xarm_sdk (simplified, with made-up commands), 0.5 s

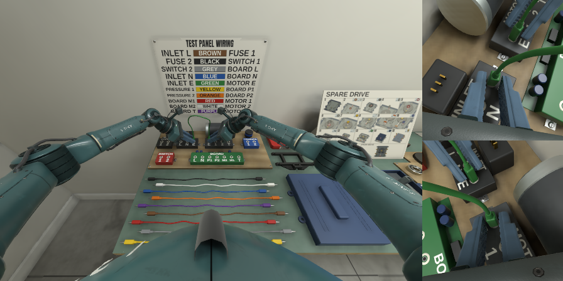R 611 1 55, 18 69 -70, 97 -25 0, 17. L 611 94 53, 19 -68 -71, -96 -27 0, 17. Base. Head 0 43. Camera 112 0 511, 73 0 -68, 0 -100 0
right.set_servo_cartesian([611.0, 0.7, 55.1, 179.9, -45.6, 75.8])
right.set_gripper_position(129)
left.set_servo_cartesian([610.8, 94.1, 52.9, -180.0, -44.5, -74.5])
left.set_gripper_position(129)
base.move(0.0, 0.0, 0.0)
head.move(0.1, 43.1)

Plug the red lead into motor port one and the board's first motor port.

right.set_servo_cartesian([593.7, -31.0, 90.5, 178.8, -39.5, 77.6])
left.set_servo_cartesian([593.3, 124.0, 88.9, -178.9, -38.7, -76.1])
base.move(0.1, 0.0, 0.0)
head.move(0.0, 43.1)
